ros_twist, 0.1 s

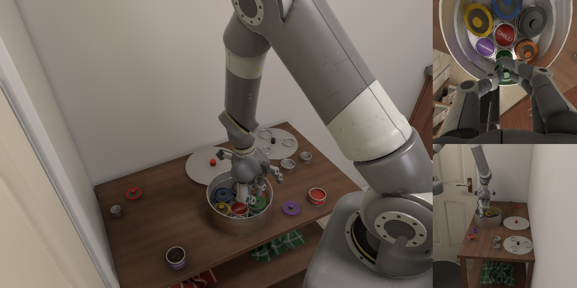R 398 -160 107, -17 -5 -98, -8 -99 6, 10, tips 0 -14 175, 30 3 174, 0 19 179, -30 95 176. Base. Camera 125 445 870, 42 -64 -64, -85 -52 -4

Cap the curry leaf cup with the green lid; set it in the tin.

twist: {linear: {x: 0.002, y: 0.001, z: -0.105}, angular: {x: -0.02, y: -0.01, z: 0.00}}
gripper: {position: 0.000}
thumb: {thumb_x: 0.000, thumb_y: 0.000, thumb_z: 0.000}
index: {index_x: 0.000, index_y: 0.000, index_z: 0.000}
middle: {middle_x: 0.000, middle_y: 0.000, middle_z: 0.000}
ring: {ring_x: 0.000, ring_y: 0.000, ring_z: 0.000}
cmd_vel: {linear: {x: 0.000, y: 0.000}, angular: {z: 0.00}}
